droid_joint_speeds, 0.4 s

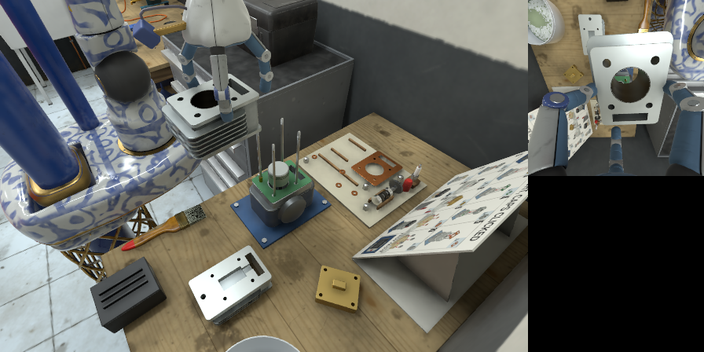R joints 83 -4 9 105 0 80 -133, 154 -321 383, -2 0 -100, 51 86 -1, 103, tips 0 -36 148, 55 49 145, -60 35 147. Torso joints 578. Base. Camera -11 -678 622, 36 58 -73, 82 -57 -4

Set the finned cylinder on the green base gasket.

[-0.24, 0.20, 0.19, -0.19, -0.05, 0.02, 0.48, 0.38, 0.000, 0.000, 0.000, 0.000, 0.000, 0.000, 0.000, 0.000, 0.000, 0.000, 0.000, 0.000, 0.000]
